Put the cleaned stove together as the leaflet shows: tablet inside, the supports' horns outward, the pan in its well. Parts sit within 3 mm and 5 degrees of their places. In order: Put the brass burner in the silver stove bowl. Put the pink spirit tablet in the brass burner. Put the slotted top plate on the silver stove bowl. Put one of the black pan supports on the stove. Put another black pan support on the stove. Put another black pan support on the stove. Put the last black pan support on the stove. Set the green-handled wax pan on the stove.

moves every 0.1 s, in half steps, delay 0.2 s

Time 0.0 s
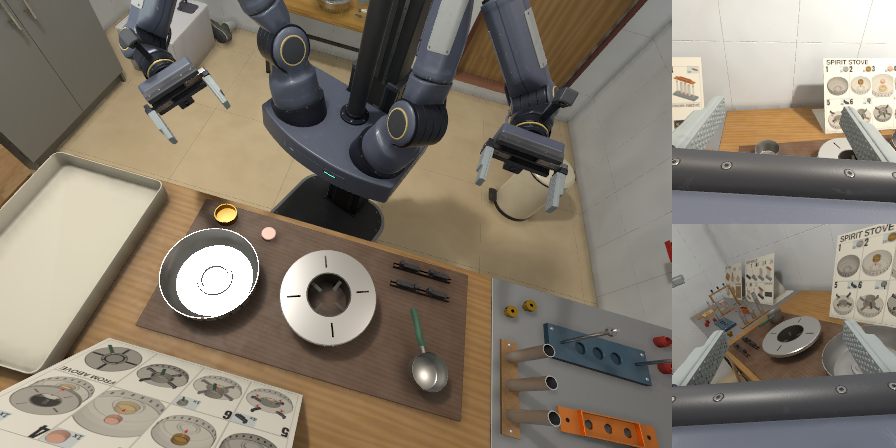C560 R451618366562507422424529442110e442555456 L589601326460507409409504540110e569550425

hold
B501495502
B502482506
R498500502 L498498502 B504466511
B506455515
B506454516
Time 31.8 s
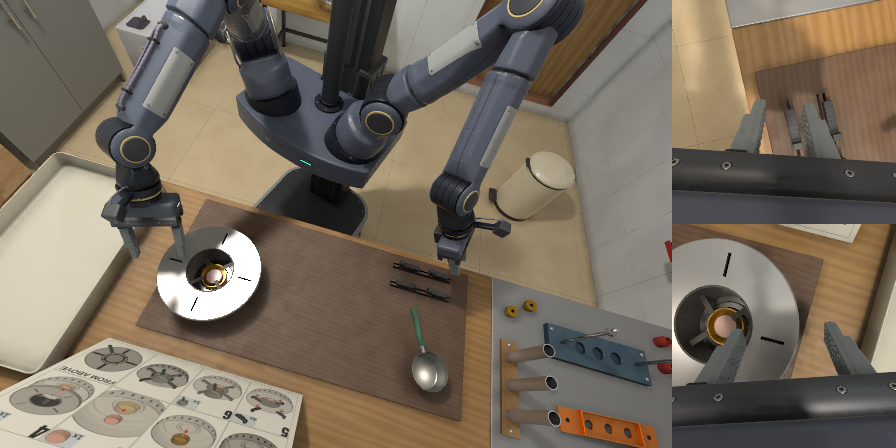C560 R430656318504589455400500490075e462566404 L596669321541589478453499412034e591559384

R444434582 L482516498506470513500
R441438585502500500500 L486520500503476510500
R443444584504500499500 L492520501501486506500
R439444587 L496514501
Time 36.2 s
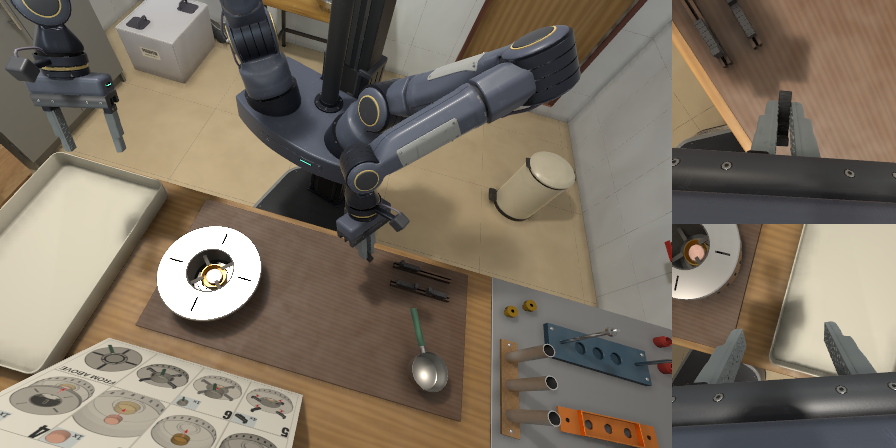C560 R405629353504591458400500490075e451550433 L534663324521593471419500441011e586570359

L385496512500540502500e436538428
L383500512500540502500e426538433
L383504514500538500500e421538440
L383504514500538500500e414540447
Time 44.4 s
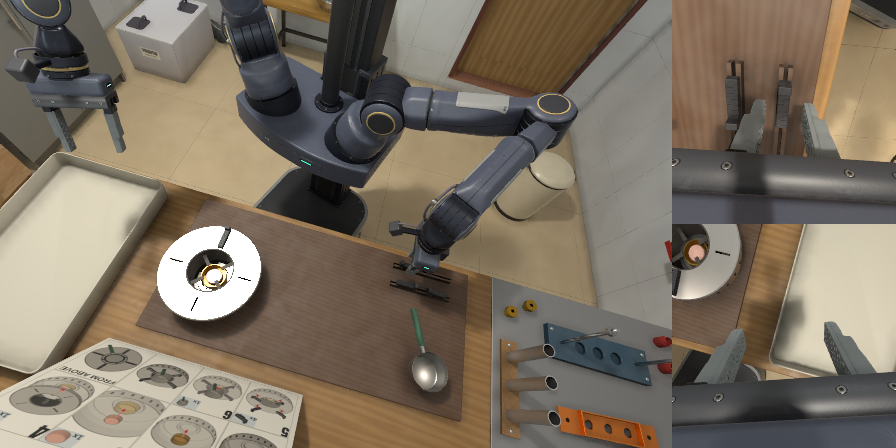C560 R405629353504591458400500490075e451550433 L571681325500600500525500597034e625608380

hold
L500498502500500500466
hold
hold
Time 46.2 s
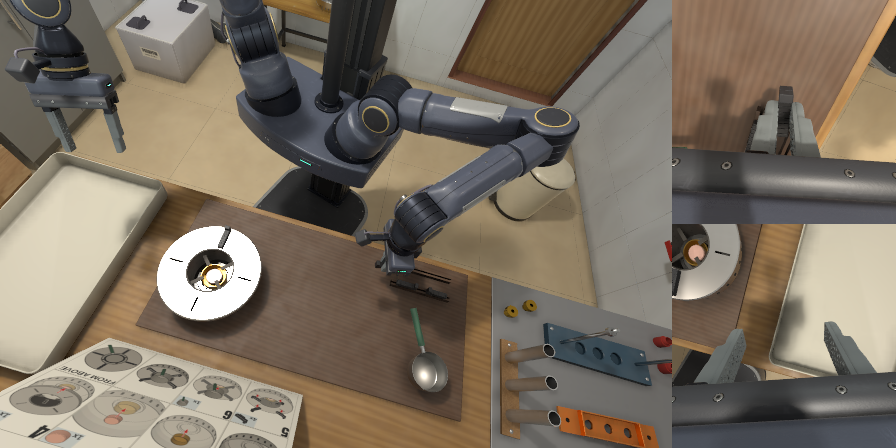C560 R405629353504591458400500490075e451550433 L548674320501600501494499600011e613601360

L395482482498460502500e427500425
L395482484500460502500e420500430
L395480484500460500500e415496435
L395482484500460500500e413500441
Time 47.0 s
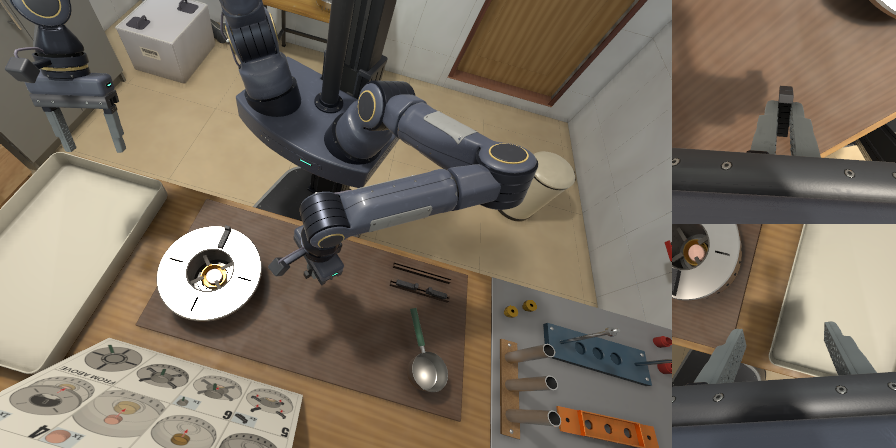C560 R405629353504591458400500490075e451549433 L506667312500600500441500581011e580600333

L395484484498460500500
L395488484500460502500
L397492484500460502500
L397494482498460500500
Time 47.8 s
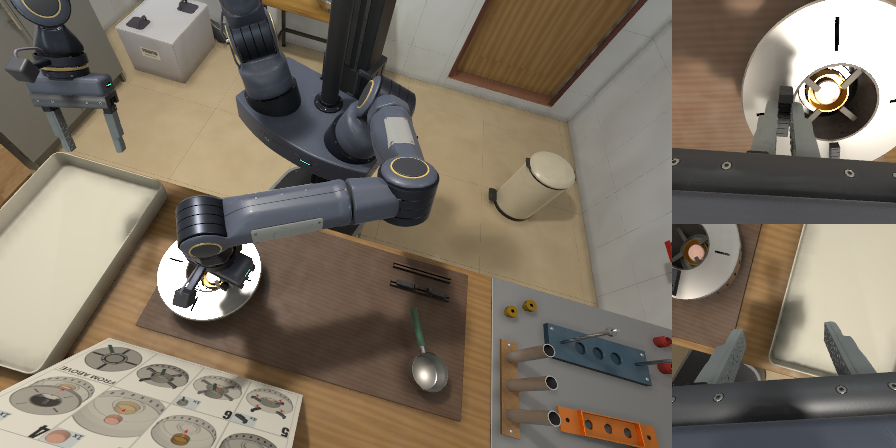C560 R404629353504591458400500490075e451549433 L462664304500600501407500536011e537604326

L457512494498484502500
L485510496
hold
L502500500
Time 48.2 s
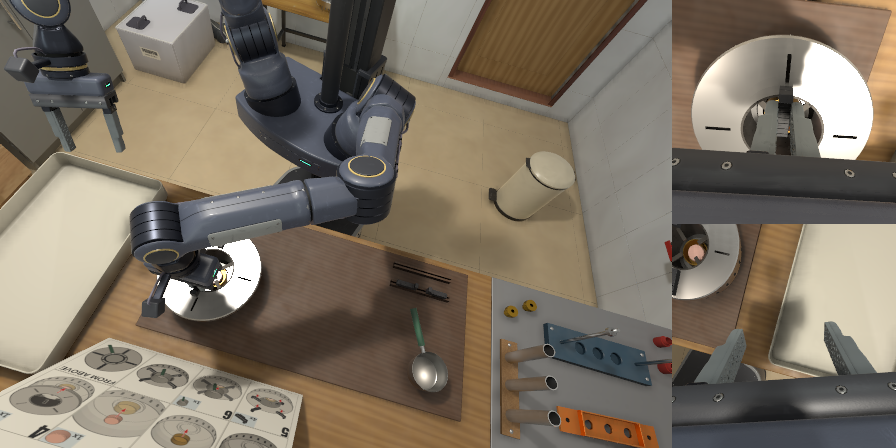C560 R404629353504591458400500490075e451549434 L452666302500600500403500523011e526606328

hold
L500498498
L498498484
L494500469
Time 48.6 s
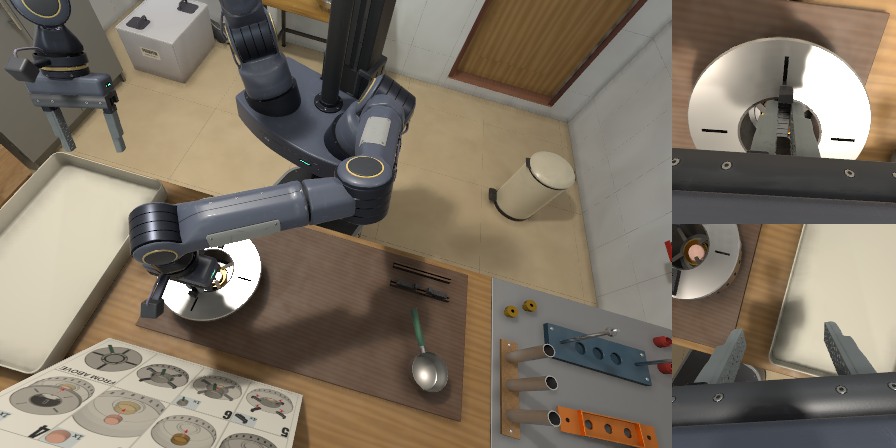C560 R404629353505591458400500490075e451549433 L452666301500600500403500523011e526606328

L493504465
L494506469
L498510482
L499514494
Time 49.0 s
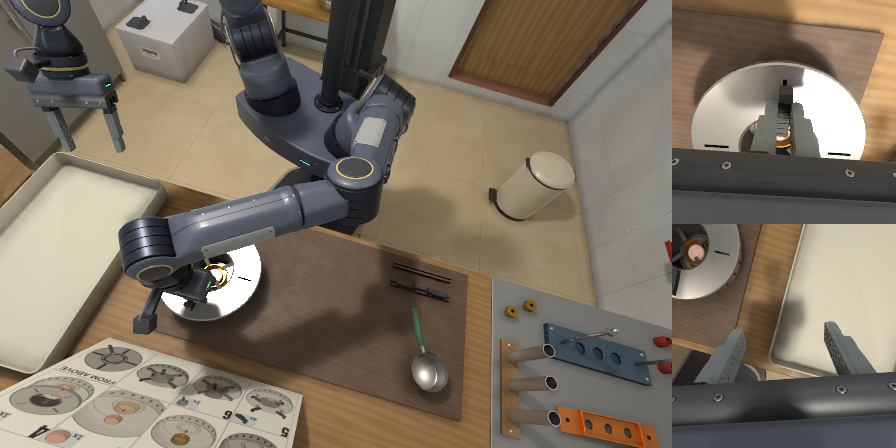C560 R404629353504591458400500490075e451549433 L451667295500600500403500523011e522609328

L500518500
L502516502
L502510502
hold
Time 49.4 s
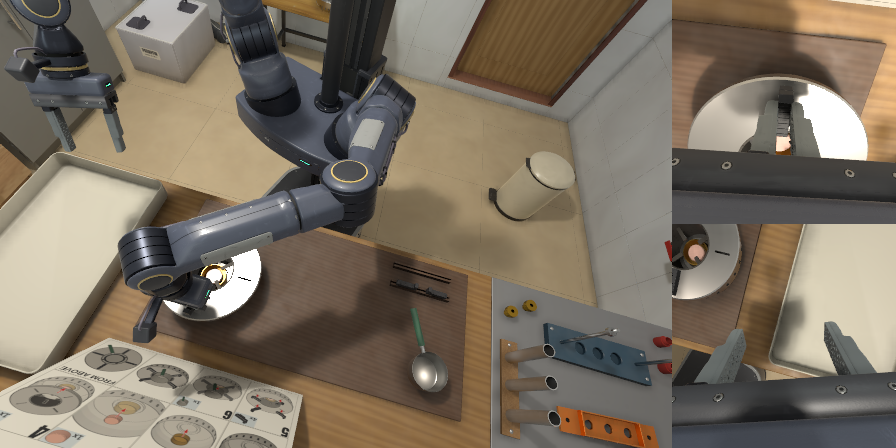C560 R404629353505591458400500490075e451549433 L450671294500600500403500523011e521611328

hold
L500502502500500500515
hold
hold
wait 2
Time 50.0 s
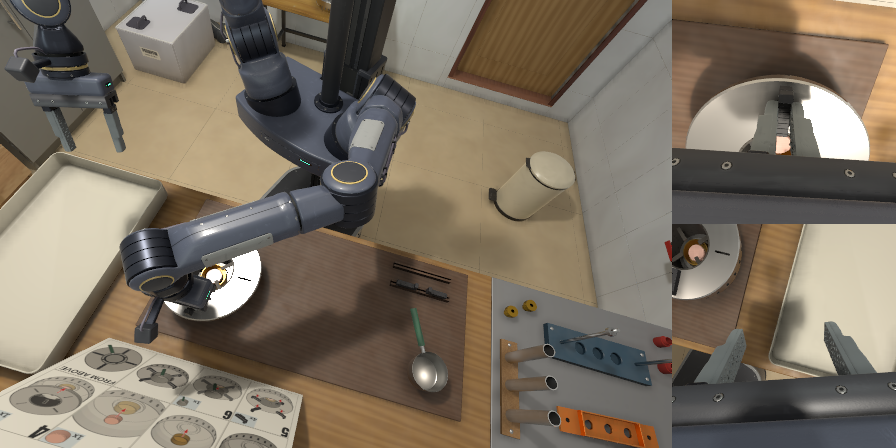C560 R404629353505591458400500490075e451549433 L450671294500600500403500523022e521611328

L502496502
hold
hold
hold
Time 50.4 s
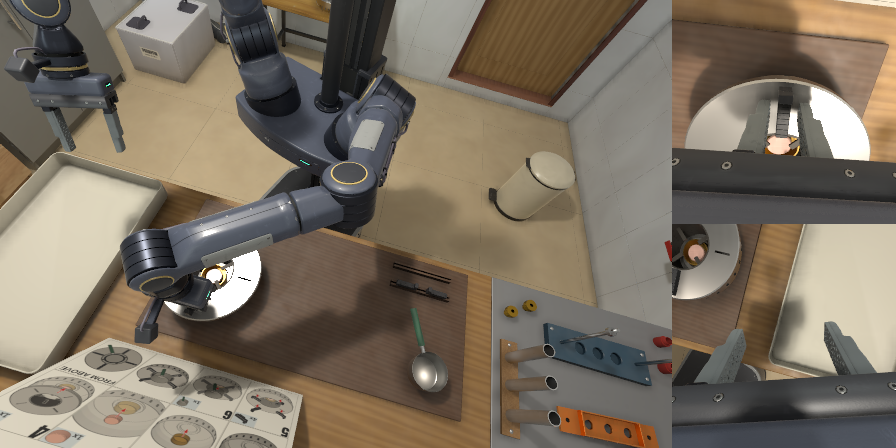C560 R404629353505591458400500490075e451549433 L450671294500600500403500523026e521611328

hold
hold
L502498502
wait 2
L502500502
hold
L502494502
L504474501
L510456503500500500536
L535462507498500500500
L566480511494500501500e578480483
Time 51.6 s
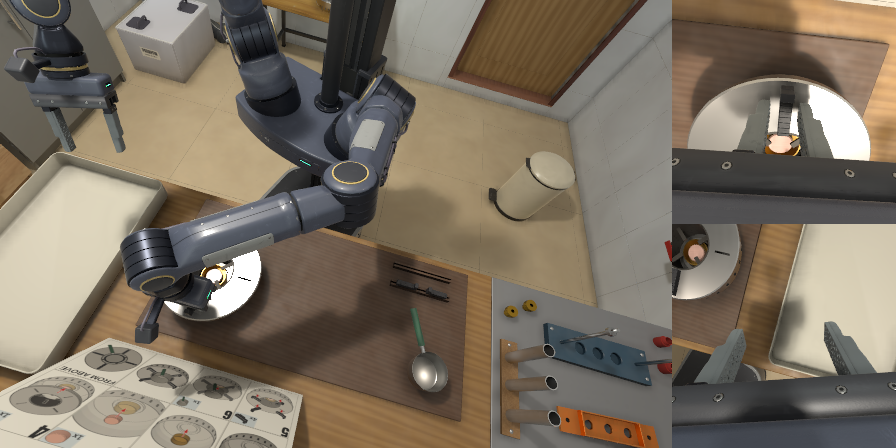C560 R404629353505591458400500490075e451549433 L451668294500600500403500523026e522609328

L597496513492500501500
L611504517492500503500
L616508519492500503500
L620508518492500501500
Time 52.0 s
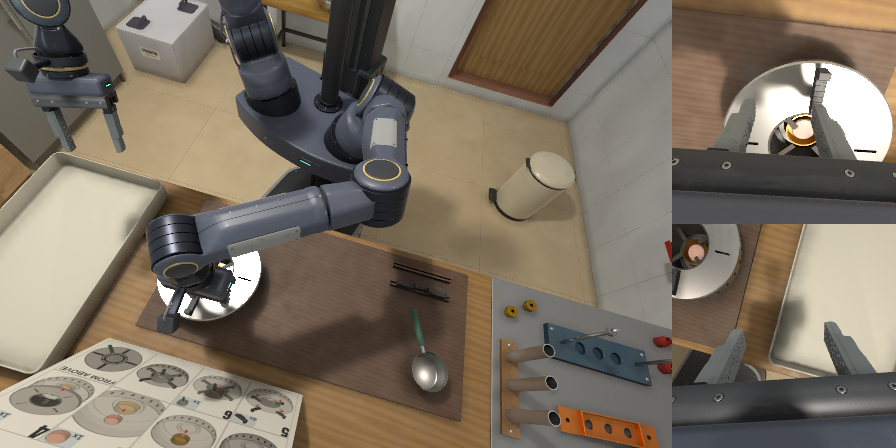C560 R404629353505591458400500490075e451549433 L465665296499600496403500523062e543603326

L618508518492500501500
L616508519494500501500
L618508518492500503500e612476539
L616508519492502503500e607480546
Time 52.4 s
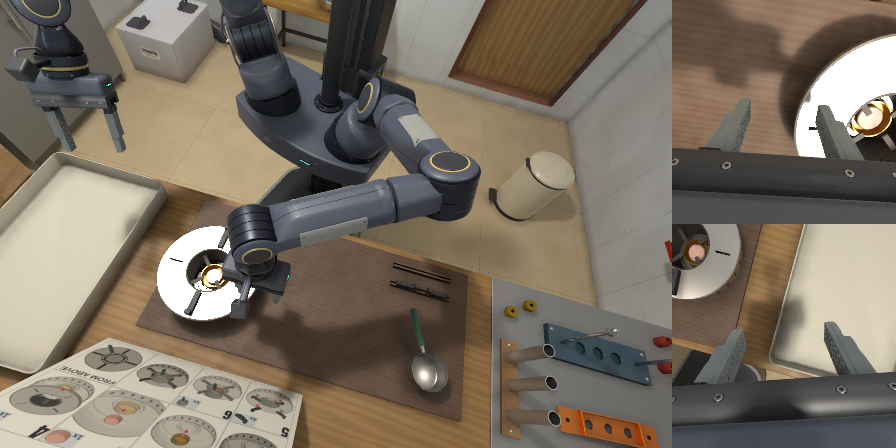C560 R404629353505591458400500490075e451549433 L489667300498599489403500523062e568597330

L620508518492502501500e604478557
L618508518492500501500
L616508519492500501500
L616508519492500501500
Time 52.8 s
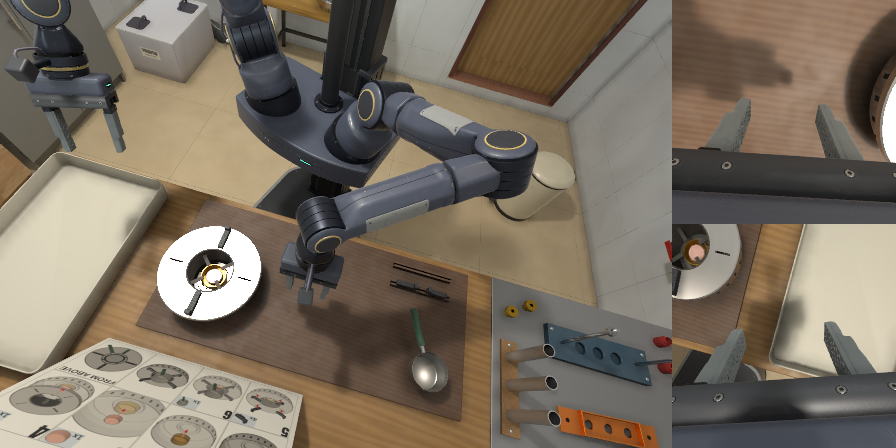C560 R405629353505591458400500490075e451550433 L513668303496599484403500524062e589592342

L618508518492500501500e580478588
L616508519492500503500e573484591
L613508517492502503500e565488594
L613506517492502501500e557490595
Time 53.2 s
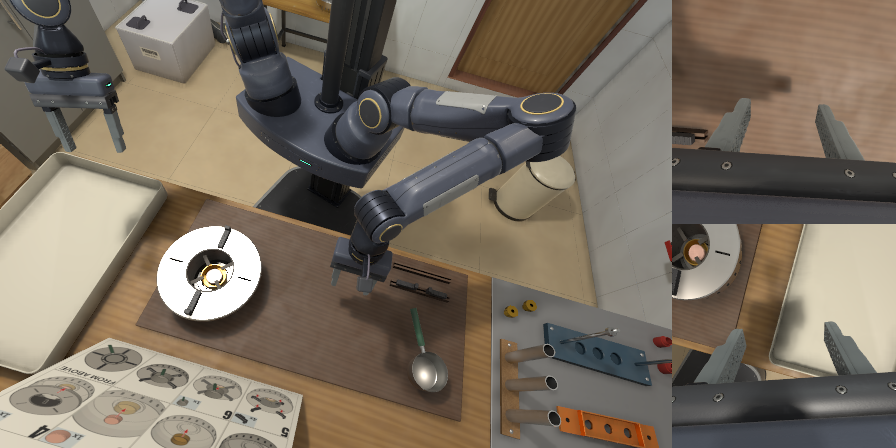C560 R405629353505591458400500490075e451550433 L537670307494597478403500524062e605586361

L614508519492500501500e551496596
L599508517492500501500e542502585
L577512514494500501500
L549514507
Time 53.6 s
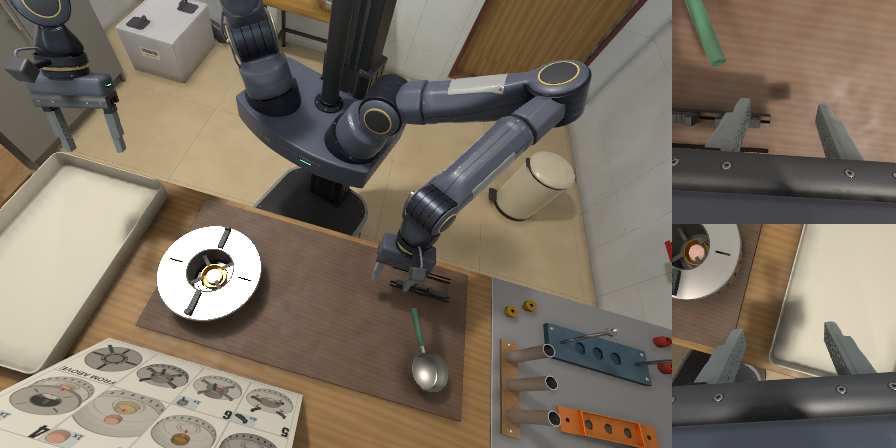C560 R405629353504591458400500490075e451550433 L560672311492596472403500525062e616585380

L523512505
L506504503
hold
hold
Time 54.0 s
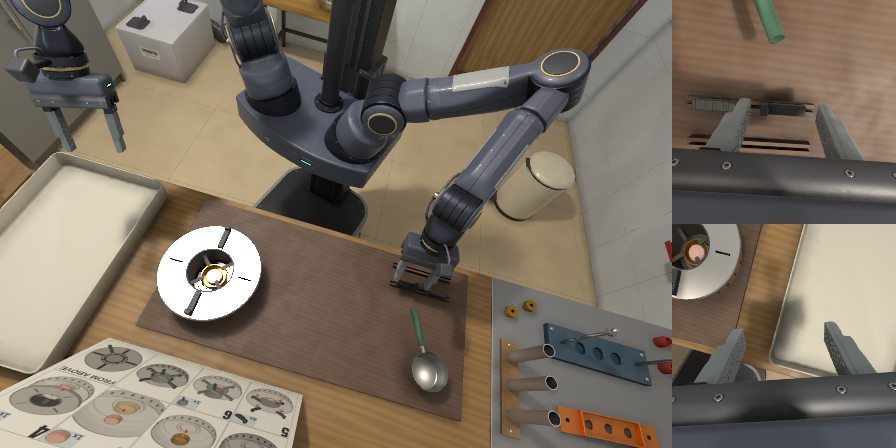C560 R405629353504591458400500490075e451550433 L569675312492595471403500525062e618587385

hold
hold
L498498502
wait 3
L498512502498500500500
L498528502
L498536502
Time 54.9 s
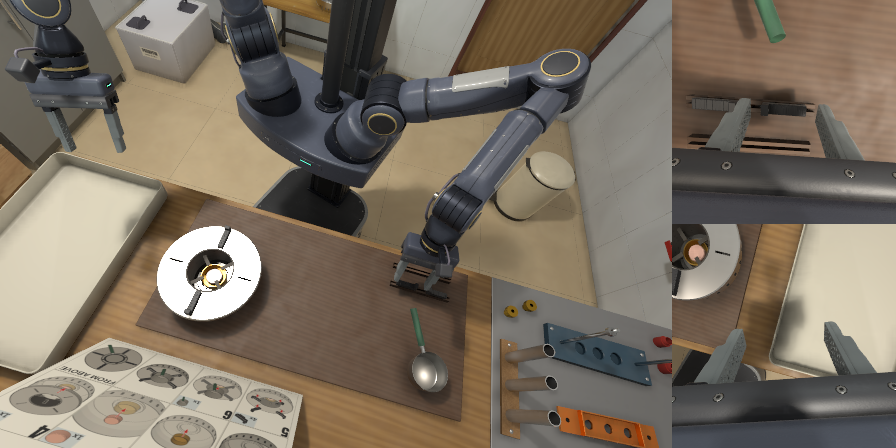C560 R405629353504591458400500490075e451550433 L569676312492595470403500525062e618587384

L498530502
L498518502
hold
hold
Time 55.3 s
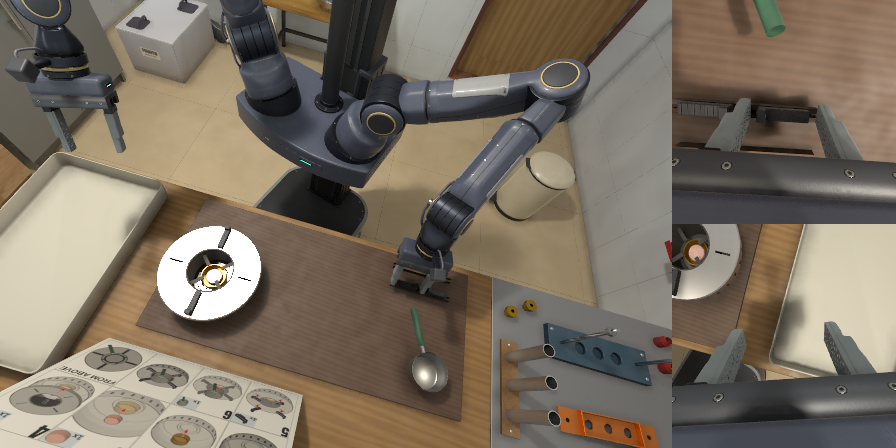C560 R405629353504591458400500490075e451550433 L568682312492595470403500525062e619590381

L499498504500498500460
L498498502500498500460
L500498502500500500460
L500498502
hold
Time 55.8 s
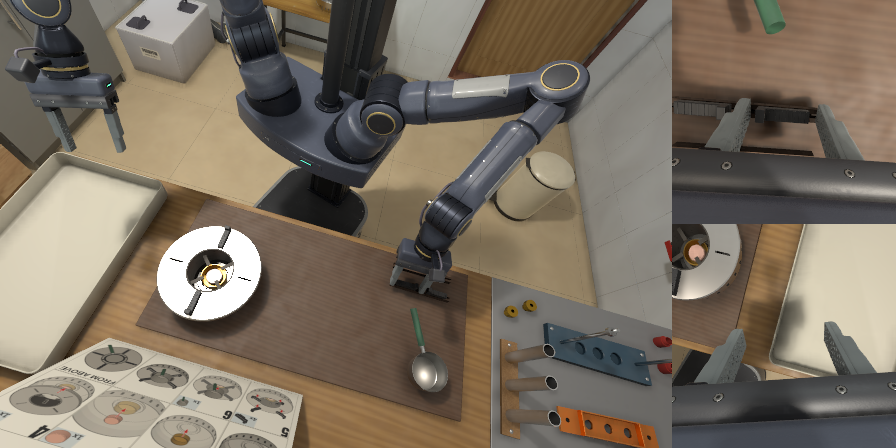C560 R405629353504591458400500490075e451550433 L568682312492595470403500525062e619590381

L498498502498500500460
L500498502498500500490
L500498502500500500490
L500498502500500500490
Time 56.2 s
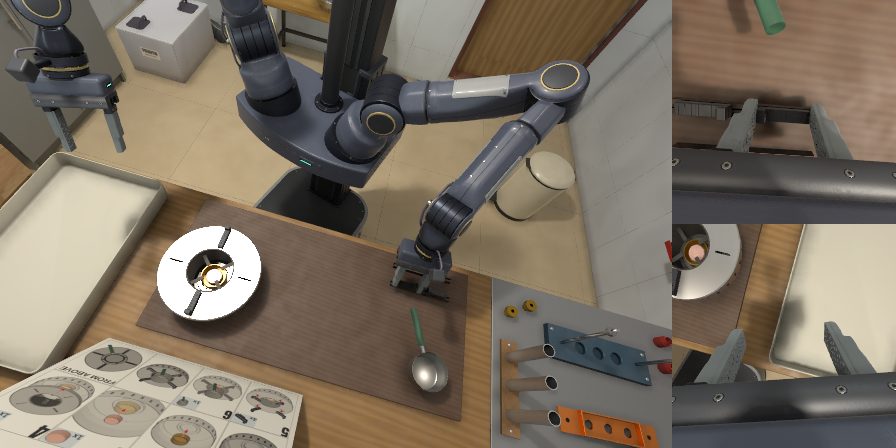C560 R405629353504591458400500490075e451550433 L568682312492595470403500525049e619590381

hold
hold
hold
hold
L494476503
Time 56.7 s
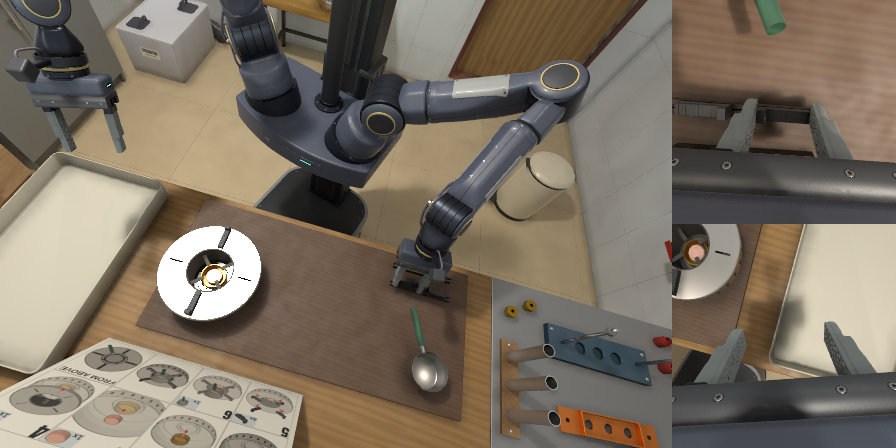C560 R405629353504591458400500490075e451550433 L568682312492595470403500525049e619590381

L484458502e491480507
L456456502e482478486
L426470502e472482457
L399476501e459484435
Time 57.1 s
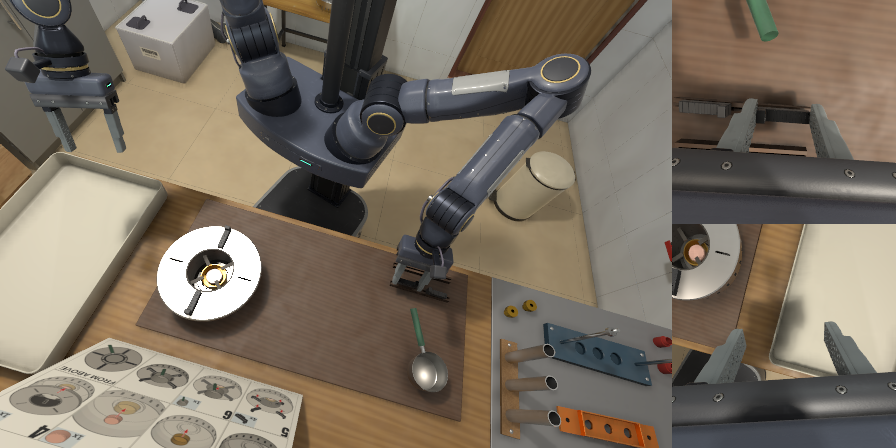C560 R405629353504591458400500490075e451550433 L565676312492595470403500525049e617587381

L389478501e451490424
L385480501e447496418
L385478501500498500500e442500417
L387478503e436504418
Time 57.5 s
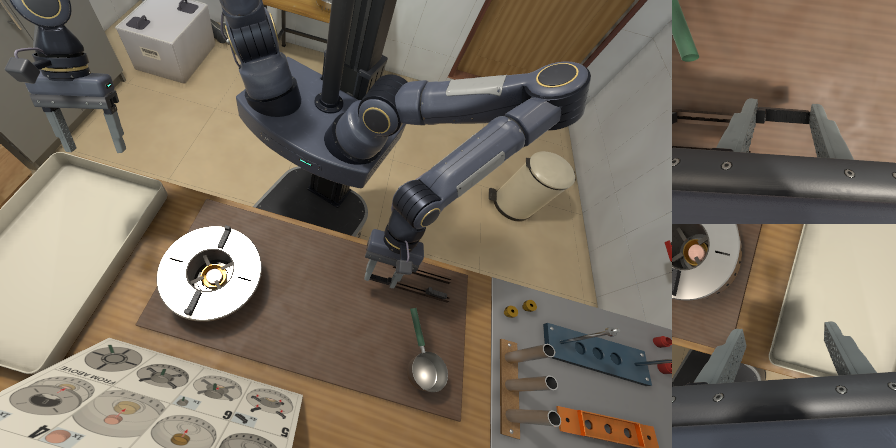C560 R405629353504591458400500490075e451550433 L543672311492595470403500525049e608584367

L387480503e433508420
L385480501e425512421
L387480501e419516426
L387478501e414516433
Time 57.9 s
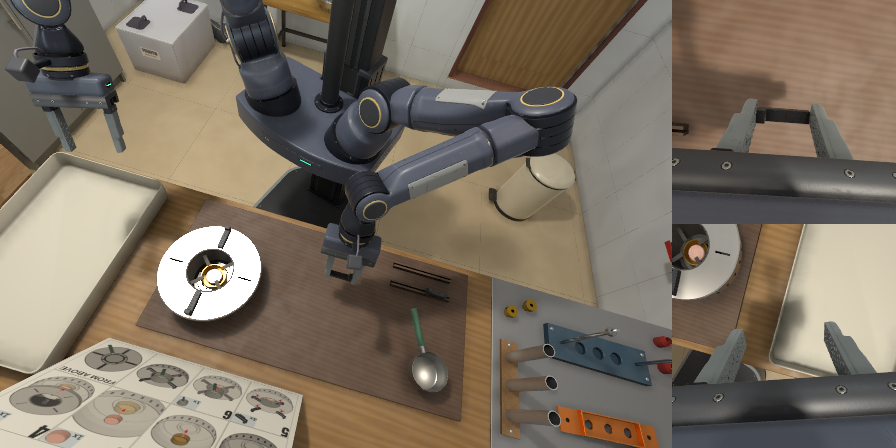C560 R405629353504591458400500490075e451550433 L517668311493595470403500524049e594586350

L387480501e411516439
L387480503e404518446
L389482503e401520453
L391488503e402522461
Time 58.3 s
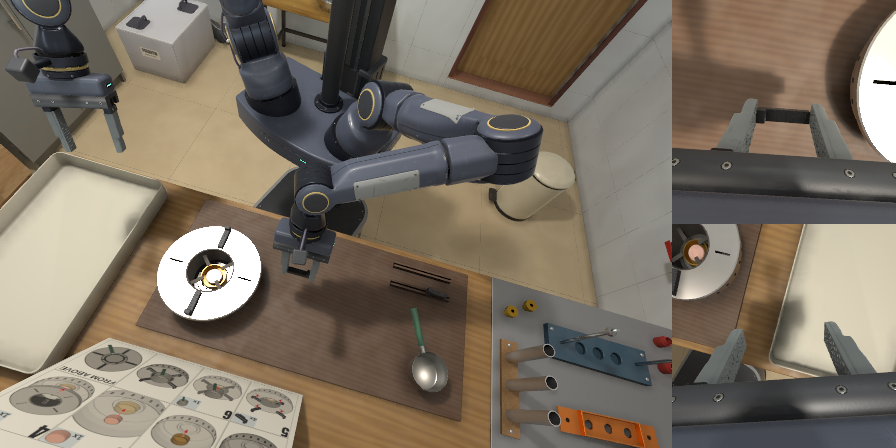C560 R404629353504591458400500490075e451550433 L494664310493595470403500524049e576589337

L397494502500498502500e403524467
L428506502
L456512500
L482510500
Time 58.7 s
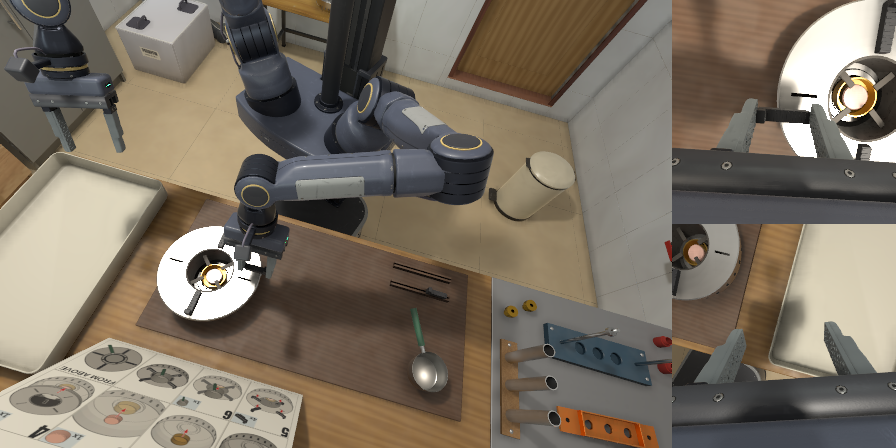C560 R404629353504591458400500490075e451549433 L477664310493595470403500523049e558593330

L494504501
hold
hold
L499500492
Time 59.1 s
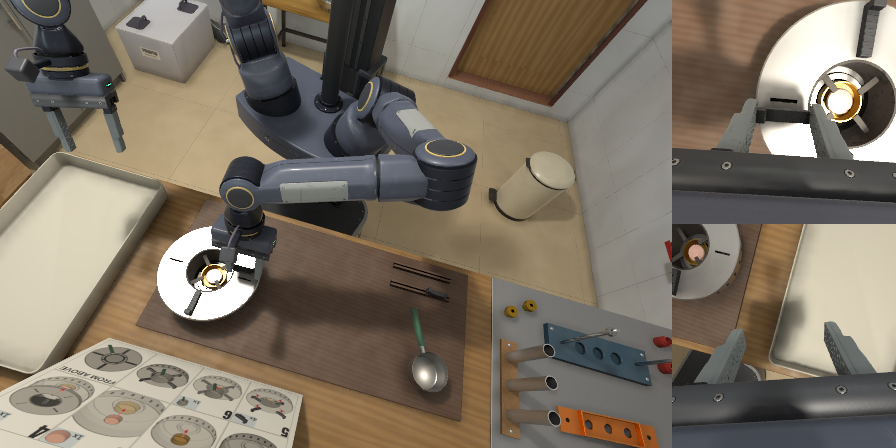C560 R405629353504591458400500490075e451549433 L474666310493595470403500523049e555595329

L496506482498502498500
L496512484
L497514496
L502516502
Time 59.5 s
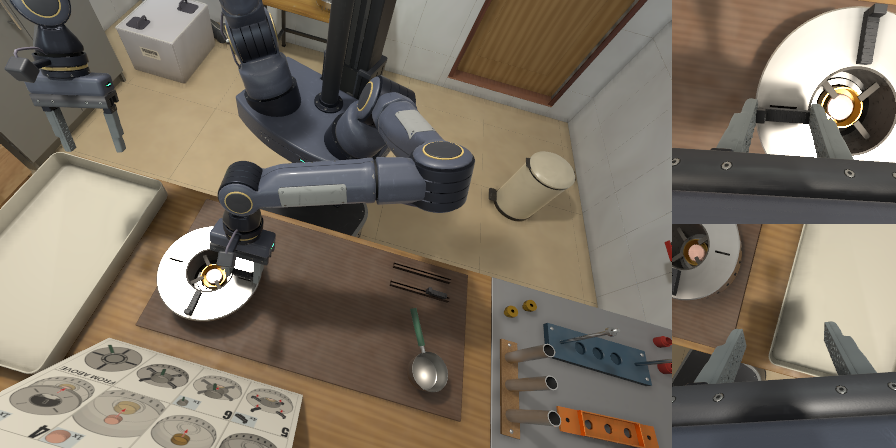C560 R404629353504591458400500490075e451549433 L473667307493595470403501524049e554596329

L502516502
L500510502
hold
L500502502
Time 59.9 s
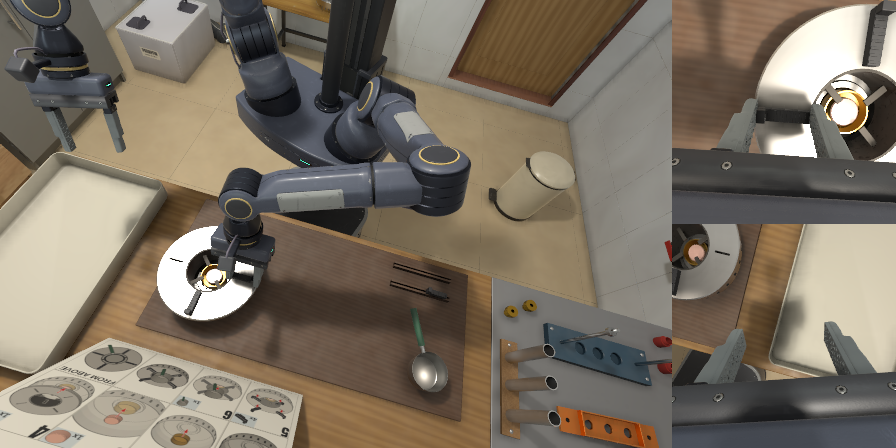C560 R405629353504591458400500490075e451549433 L473670307493595469403501523049e554597328

hold
L500502502500500500513
hold
hold
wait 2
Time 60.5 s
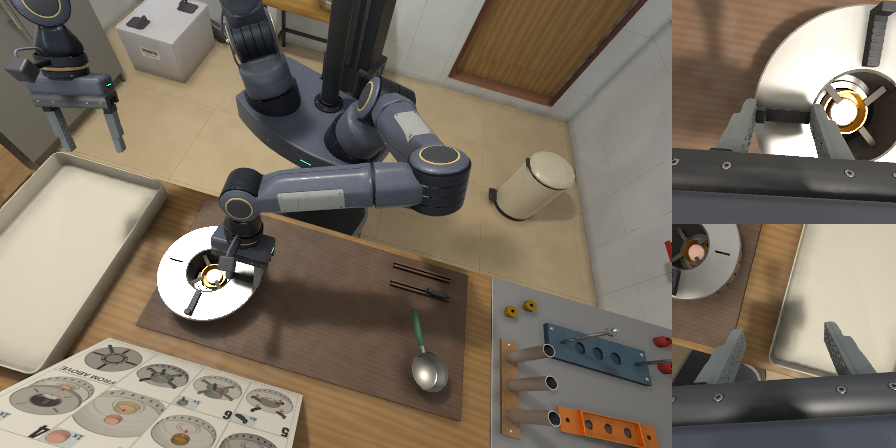C560 R404629353504591458400500490075e451549433 L473670307493595469403500523062e554597328

hold
hold
hold
L502498502
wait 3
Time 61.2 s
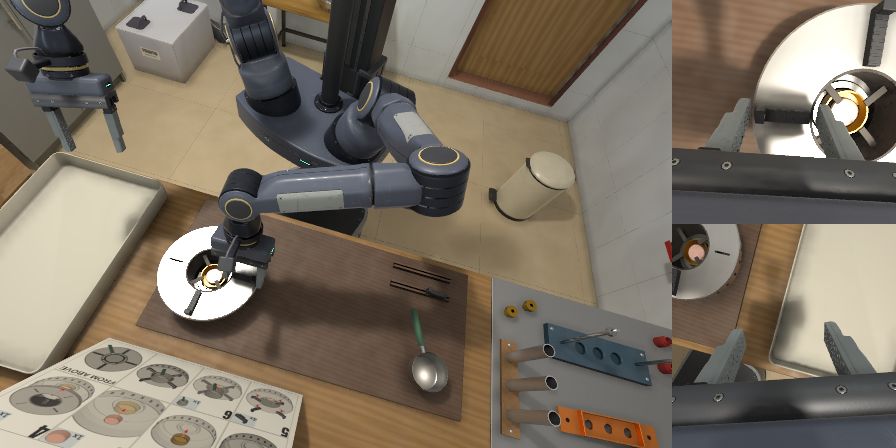C560 R404629353504591458400500490075e451549433 L473670307493595469403501523062e554597328

L502474502
L506452501
L526454500e530480512
L555476501
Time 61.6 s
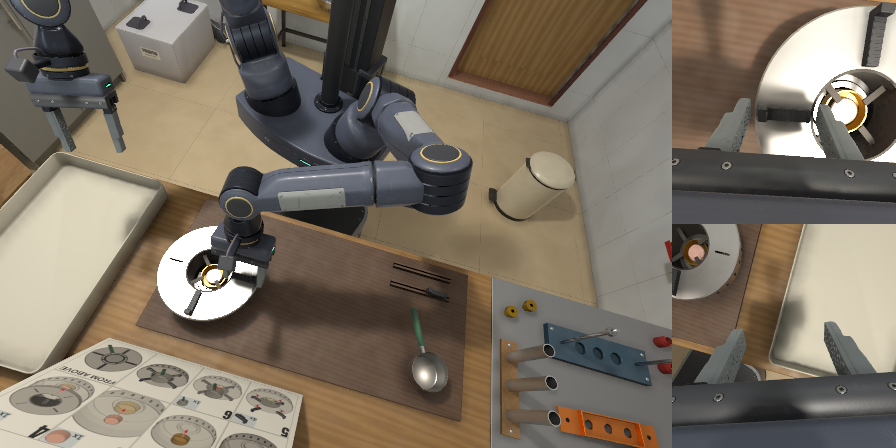C560 R404629353505591458400500490075e451549433 L474666307493595469403500524062e555594329

L585494501498500500500
L601502501
L613508499498500500500e602482539
L615510501498500500500
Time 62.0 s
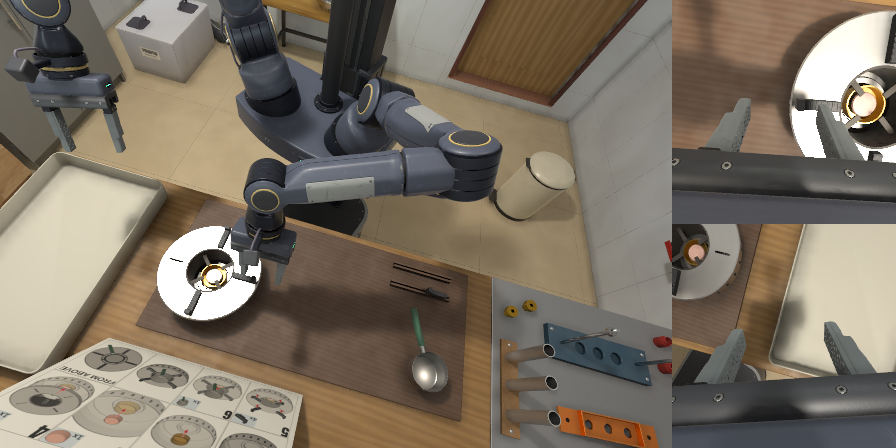C560 R404629353505591458400500490075e451550433 L492663307493594468403500524062e569590334

L615512501
L613510501498502500500
L615508501e586484571
L613510501498500500500e581488574
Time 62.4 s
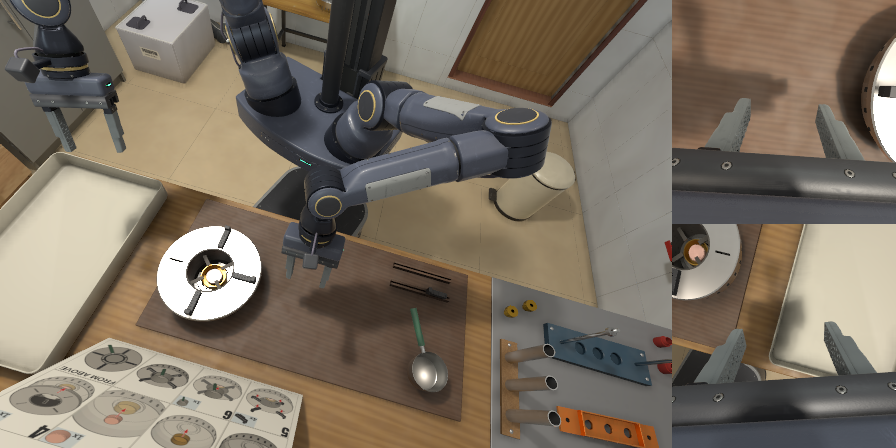C560 R405629353505591458400500490075e451549433 L512665307492594467403500524062e589585346

L611510501498500500500e571488577
L615510501496500501500e566488584
L613508501e560494585
L615510501498500500500e554500584
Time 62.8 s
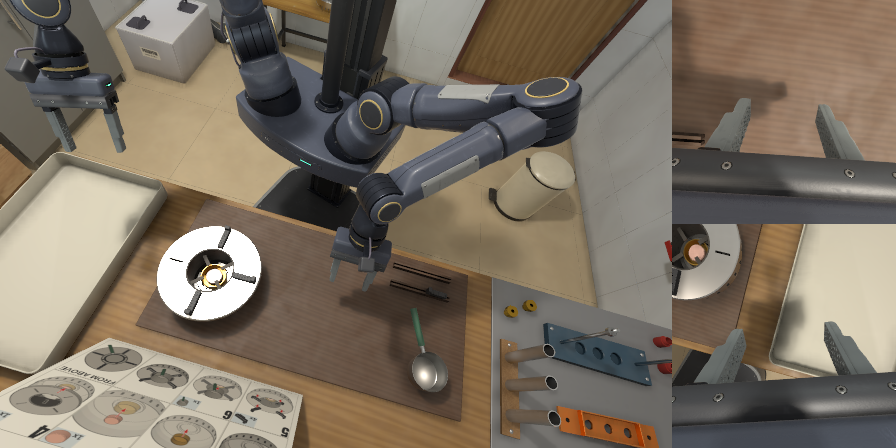C560 R405629353505591458400500490075e451549433 L536667307491593465403500525062e604583363

L613510501498500500500e549506580
L615510501e547512578
L611510501498500500500e542520573
L613510501496500501500e540526571
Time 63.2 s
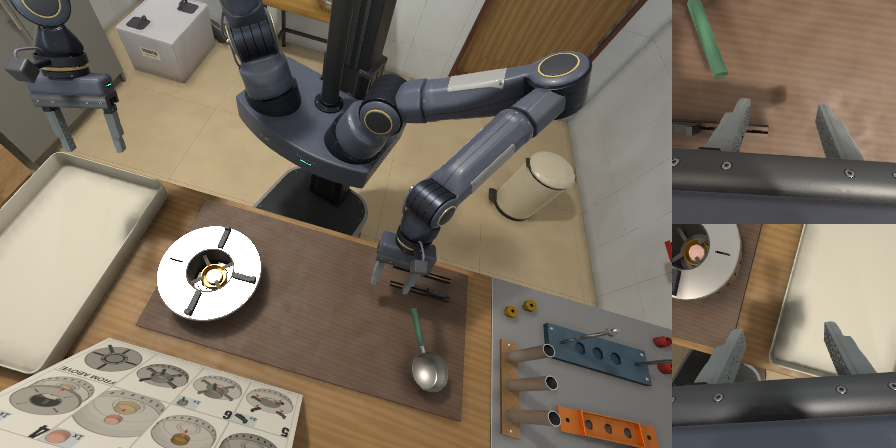C560 R405629353504591458400500490075e451550433 L559670307491593464403500525062e614584380

L609508499e537530566
L597508501
L571512501498500500500
L547516502
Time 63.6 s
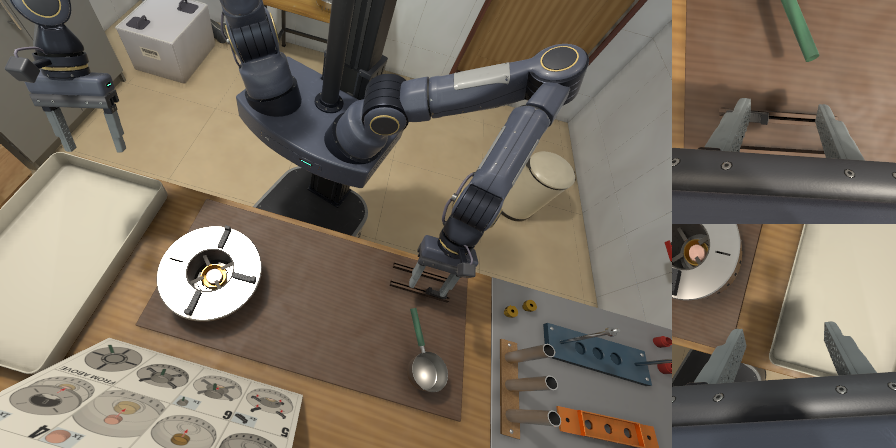C560 R405629353504591458400500490075e451550433 L581672307490592463403500525062e622590393

L521512503
L506504503500500498500
hold
hold
